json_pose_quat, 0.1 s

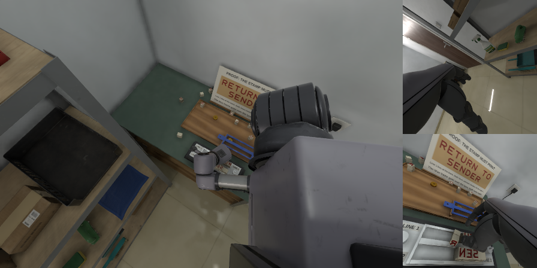R 116 -335 889, -1 -5 -100, -69 -72 4, 11, tips 16 29 124, 22 65 125, 5 45 62, -12 43 56, -28 40 51. L 276 281 932, -1 34 -94, -92 -37 -12, 96, tips 15 12 123, 26 -105 124, 5 -106 125, -16 -106 122, -40 -102 103. Base. Head -83 66. Camera 167 -59 1751, 5 -40 -91, -99 -12 0
{"right": {"position": [0.116, -0.335, 0.889], "rotation": [0.024, 0.927, -0.374, 0.004], "gripper": 0.011, "thumb": [0.016, 0.029, 0.124], "index": [0.022, 0.065, 0.125], "middle": [0.005, 0.045, 0.062], "ring": [-0.012, 0.043, 0.056], "little": [-0.028, 0.040, 0.051]}, "left": {"position": [0.276, 0.281, 0.932], "rotation": [0.141, -0.821, 0.544, 0.098], "gripper": 0.096, "thumb": [0.015, 0.012, 0.123], "index": [0.026, -0.105, 0.124], "middle": [0.005, -0.106, 0.125], "ring": [-0.016, -0.106, 0.122], "little": [-0.040, -0.102, 0.103]}, "base": [0.000, 0.000, 0.000], "head": [-1.452, 1.151]}

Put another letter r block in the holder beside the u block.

{"right": {"position": [0.117, -0.334, 0.898], "rotation": [0.025, 0.927, -0.374, 0.003], "gripper": 0.015, "thumb": [0.016, 0.025, 0.124], "index": [0.022, 0.067, 0.125], "middle": [0.005, 0.044, 0.068], "ring": [-0.012, 0.042, 0.061], "little": [-0.027, 0.038, 0.056]}}
